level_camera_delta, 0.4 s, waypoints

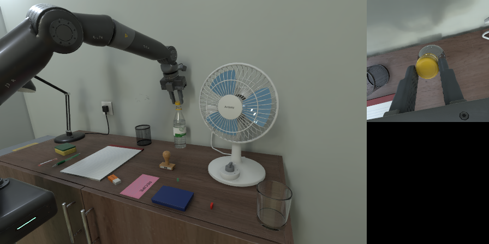R -34 144 907, 15 93 35, 92 0 -40, 31. Camera 383, -1 27 96, 100 4 0

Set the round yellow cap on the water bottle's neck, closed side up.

R500509498500500500494
